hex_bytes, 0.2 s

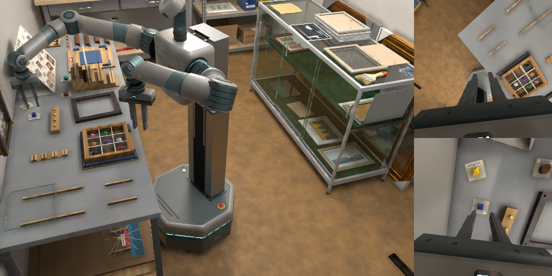R -885 1113 1631, 1 100 -1, 92 0 39, 38. L -248 908 1198, 0 100 0, -98 0 21, 31. Base. Camera 1190, 1 63 78, 100 -2 0

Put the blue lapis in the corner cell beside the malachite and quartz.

82F7CD8257F681683DB337FE8037FF800800800C28800800800
